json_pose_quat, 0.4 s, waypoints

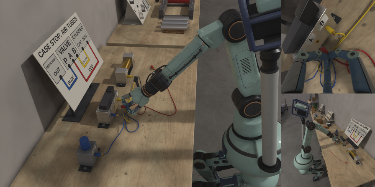R 519 62 46, 67 -9 -74, -74 -15 -66, 1, tips 0 -6 129, 10 3 134, -9 3 134. Base. Camera 224 961 856, 19 -77 -61, -98 -19 -6
{"arm": {"position": [0.519, 0.062, 0.046], "rotation": [0.205, -0.695, 0.621, -0.298], "gripper": 0.001, "thumb": [0.000, -0.006, 0.129], "index": [0.010, 0.003, 0.134], "middle": [-0.009, 0.003, 0.134]}, "base": [0.000, 0.000, 0.000]}

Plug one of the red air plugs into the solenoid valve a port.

{"arm": {"position": [0.526, 0.062, 0.041], "rotation": [0.202, -0.694, 0.625, -0.295], "gripper": 0.000, "thumb": [0.000, -0.002, 0.126], "index": [-0.005, -0.003, 0.122], "middle": [0.006, -0.003, 0.121]}}
